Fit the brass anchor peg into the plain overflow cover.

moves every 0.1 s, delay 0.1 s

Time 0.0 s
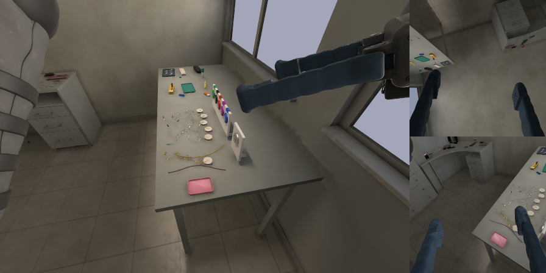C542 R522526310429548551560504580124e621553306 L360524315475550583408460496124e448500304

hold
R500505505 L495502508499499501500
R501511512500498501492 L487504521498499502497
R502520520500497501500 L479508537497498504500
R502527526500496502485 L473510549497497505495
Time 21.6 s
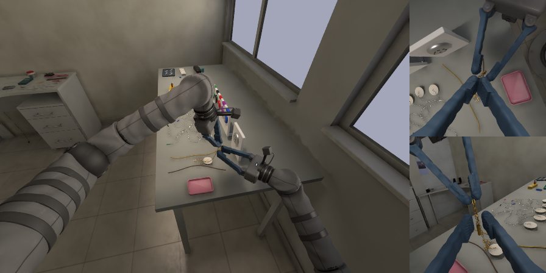C542 R515620364418500558558500582015e590640248 L513611365527595518463527411000e426580317

hold
hold
hold
hold
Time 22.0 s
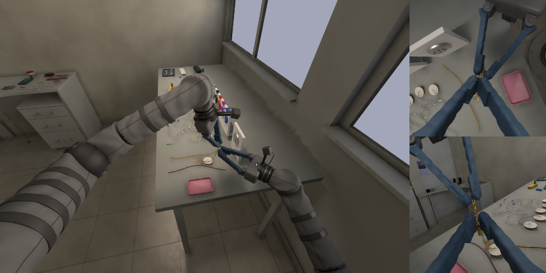C542 R515620364418500558558500582004e590640248 L513612365527595518463527411000e426580317

hold
hold
hold
hold
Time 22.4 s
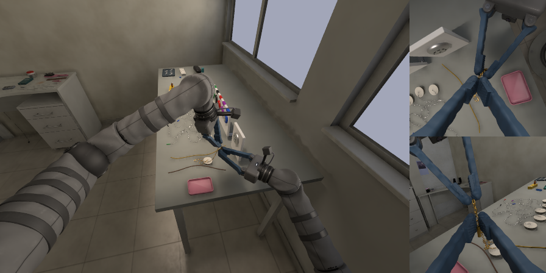C542 R515620364418500558558500582002e590640248 L513612365527595518463527411000e426580317

hold
R500500500500500500511
hold
hold
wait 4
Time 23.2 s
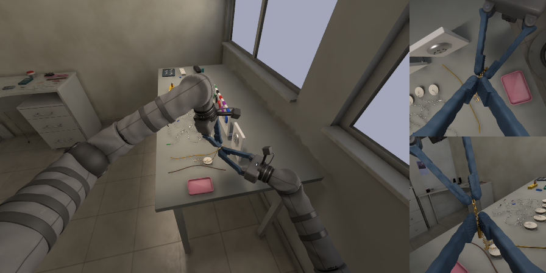C542 R515620364418500558558500582002e590640248 L513612365527595518463527411000e426580317

hold
hold
hold
hold
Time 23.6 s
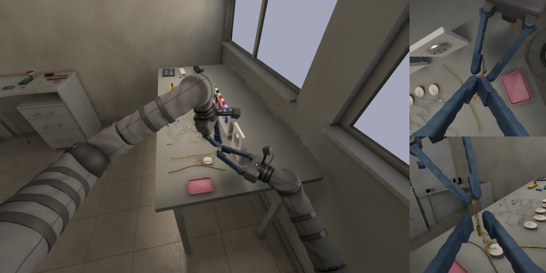C542 R515620364418500558558500582017e590640248 L513611365527595518463527411000e426580317

hold
hold
hold
hold
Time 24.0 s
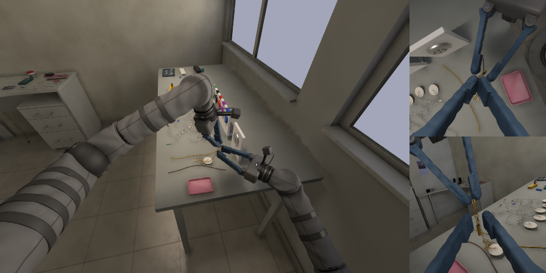C542 R515620364418500558558500582017e590640248 L513611365527595518463527411000e426580317

hold
hold
hold
hold
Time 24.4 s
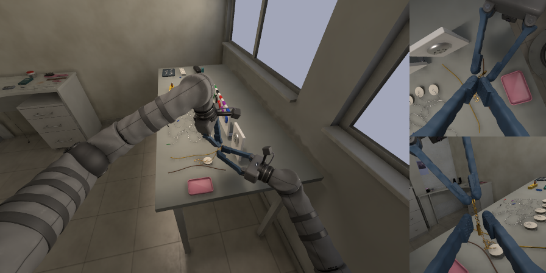C542 R515620364418500558558500582017e590640248 L513611365527595518463527411000e426580317

hold
hold
hold
R500500499500500500483
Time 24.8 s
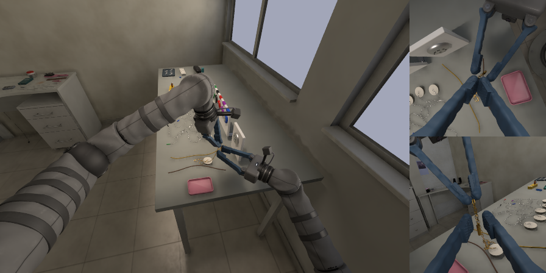C542 R515620364418500558558500582017e590640248 L513611365527595518463527411000e426580317

hold
hold
hold
hold
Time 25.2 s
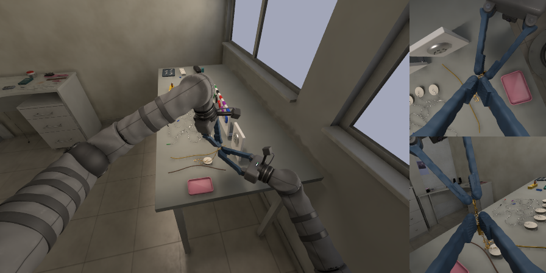C542 R515620364418500558558500582004e590640248 L513611365527595518463527411000e426580317

hold
hold
hold
L500500500500500500530
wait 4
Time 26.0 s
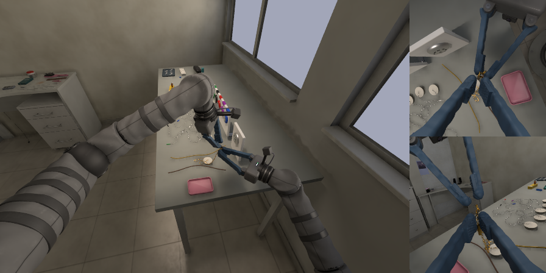C542 R515620364418500558558500582004e590640248 L513611365527595518463527411016e426580317

hold
hold
hold
hold
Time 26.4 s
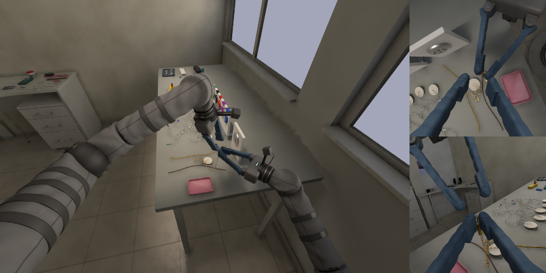C542 R515620364418500558558500582004e590640248 L513611365527595518463527411030e426580317

L500501500
R499499501500500498500 L498501500
R498498501500499495500 L494498499
R497497503500498491500 L487493498
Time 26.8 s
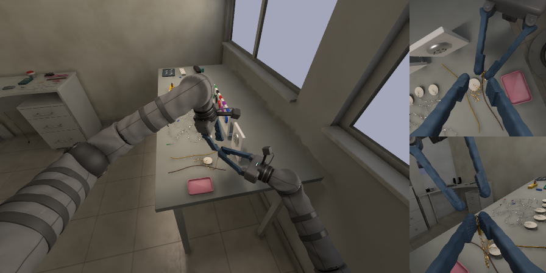C542 R515619364418502558558499582004e591640249 L513612365527595518463527411030e426580317

R496497504500497486500 L478488497
R496498507500496482500 L468485495
R496498508500495479500 L458484494e464493493
R496499510499495478500 L450484492e458493489
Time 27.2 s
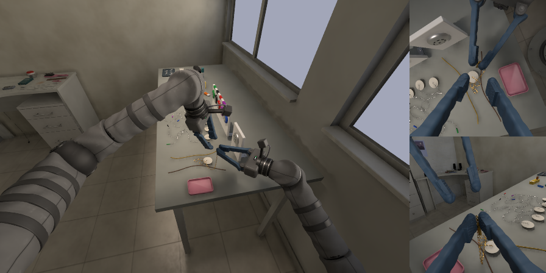C542 R513619366418517554553488584004e598635258 L503607363528594518464528411030e416578316

R497500511499495477500 L444485492e454493486
R497501512499495477500 L442486492e453493483
R498502513500495477500 L444489492
R498504514500495477500 L449491492
